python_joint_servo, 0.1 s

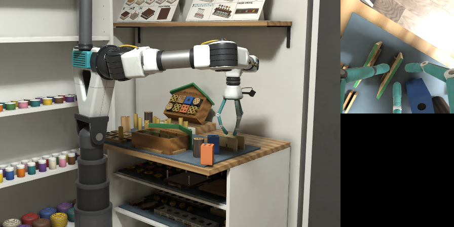R joints 106 62 -110 97 -85 81 24, 513 -308 933, 0 0 -100, -99 -17 0, 32, tips 0 -23 200, 20 11 199, -19 11 200. Torso joints 352. Base. Camera -899 -1743 1370, 59 79 -18, 80 -60 0
arm.servo_j([1.849, 1.077, -1.928, 1.694, -1.480, 1.416, 0.419])
arm.gripper.move(0.032)
arm.move_thumb(0.000, -0.023, 0.200)
arm.move_index(0.020, 0.011, 0.199)
arm.move_middle(-0.019, 0.011, 0.200)
torso.move(0.352)
base.move(0.000, 0.000, 0.000)

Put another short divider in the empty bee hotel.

arm.servo_j([1.837, 1.072, -1.931, 1.692, -1.486, 1.401, 0.422])
arm.gripper.move(0.033)
